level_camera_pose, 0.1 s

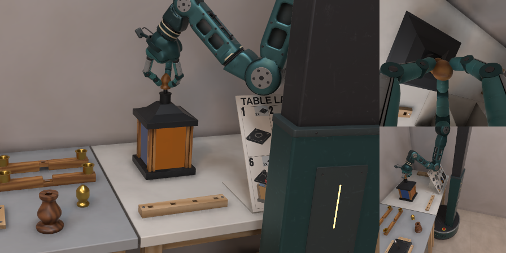R -51 319 1388, 5 88 48, 93 -22 30, 23, tips 0 -20 151, 17 10 151, -17 10 151. Base. Camera 1350, 2 31 95, 100 -5 0
R487580597505588548593478530023t500500500i500500500m500500500 B500500500

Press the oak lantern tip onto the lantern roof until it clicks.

R487581597505588548593478530008t500514494i482488490m518489490
